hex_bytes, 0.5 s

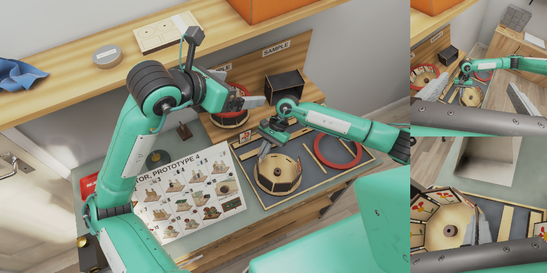R 107 868 483, -43 79 -44, -72 -1 69, 3. L 22 404 391, 68 56 47, 62 -9 -78, 110. Base. Camera 958, -11 82 56, 99 13 0

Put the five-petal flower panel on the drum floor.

8E37CA8BCA6780C4D9FFB7FE7FF7FD800800800000800800800
